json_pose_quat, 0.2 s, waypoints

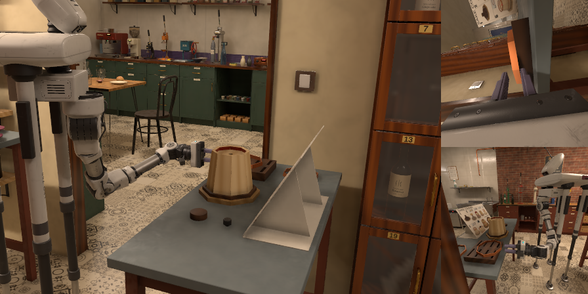R 726 306 44, 90 -44 1, 0 -4 -100, 26. Base. Camera 562 -1429 587, 10 96 -27, 100 -9 3
{"arm": {"position": [0.726, 0.306, 0.044], "rotation": [0.364, -0.381, 0.590, -0.612], "gripper": 0.026}, "base": [0.000, 0.000, 0.000]}

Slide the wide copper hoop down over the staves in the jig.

{"arm": {"position": [0.728, 0.307, 0.042], "rotation": [0.378, -0.370, 0.591, -0.609]}}
